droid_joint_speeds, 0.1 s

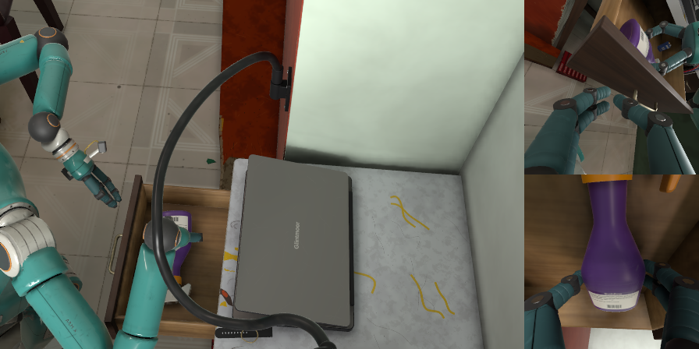R joints 16 69 49 136 -86 95 75, 397 -347 680, 30 31 -90, -78 62 -5, 73, tips 0 -43 145, 12 47 147, -12 47 147. L joints 119 35 -73 137 -135 66 23, 339 -172 699, 18 -74 -65, -42 -65 63, 3, tips 0 11 146, 12 -9 147, -12 -9 147. Torso joints 167. Camera 44 -980 2032, 39 39 -83, 75 -66 4

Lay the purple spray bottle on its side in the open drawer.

[-0.02, -0.04, -0.07, 0.02, -0.08, -0.04, -0.02, 0.54, 0.000, 0.000, 0.000, 0.000, 0.000, 0.000, 0.000, 0.000, 0.000, 0.00, 0.00, 0.00, 0.00, 0.00, 0.00, 0.00, 0.97, 0.000, 0.000, 0.000, 0.000, 0.000, 0.000, 0.000, 0.000, 0.000, 0.000]
